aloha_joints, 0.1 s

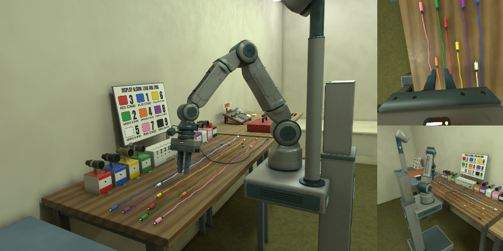R joints -25 23 31 115 -5 34 -34, 339 396 91, 0 25 -97, 100 1 0, 20. Torso joints 485. Base. Camera -228 1177 440, 55 -81 -18, -83 -55 -5
[-0.439, 0.397, 0.536, 2.007, -0.083, 0.590, -0.593, 0.18, 0.485, 0.000, 0.000, 0.000]

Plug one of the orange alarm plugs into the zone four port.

[-0.491, 0.449, 0.524, 2.005, -0.113, 0.536, -0.565, 0.18, 0.485, 0.000, 0.000, 0.000]
